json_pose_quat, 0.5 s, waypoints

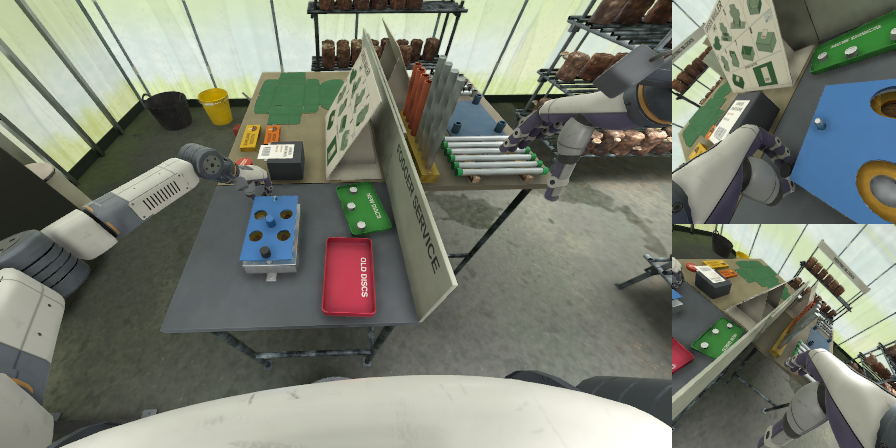R 398 -345 311, 0 0 -100, 100 0 0, 96, tips 15 -12 123, 21 106 124, 4 106 125, -13 107 122, -28 104 102. L 663 166 21, 0 0 -100, -73 68 0, 13, tips 16 -32 124, 23 -59 126, 6 -60 125, -10 -43 56, -22 -41 51. Base. Head -6 52. Camera 125 -8 556, 61 -6 -79, -10 -99 0
{"right": {"position": [0.398, -0.345, 0.311], "rotation": [0.000, -0.707, -0.707, 0.000], "gripper": 0.096, "thumb": [0.015, -0.012, 0.123], "index": [0.021, 0.106, 0.124], "middle": [0.004, 0.106, 0.125], "ring": [-0.013, 0.107, 0.122], "little": [-0.028, 0.104, 0.102]}, "left": {"position": [0.663, 0.166, 0.021], "rotation": [0.001, 0.400, -0.916, 0.001], "gripper": 0.013, "thumb": [0.016, -0.032, 0.124], "index": [0.023, -0.059, 0.126], "middle": [0.006, -0.060, 0.125], "ring": [-0.010, -0.043, 0.056], "little": [-0.022, -0.041, 0.051]}, "base": [0.000, 0.000, 0.000], "head": [-0.102, 0.909]}

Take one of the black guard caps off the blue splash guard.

{"left": {"position": [0.663, 0.166, 0.019], "rotation": [0.000, 0.401, -0.916, 0.001], "gripper": 0.000, "thumb": [0.016, -0.044, 0.120], "index": [0.022, -0.052, 0.123], "middle": [0.006, -0.055, 0.123], "ring": [-0.011, -0.043, 0.056], "little": [-0.021, -0.041, 0.051]}}
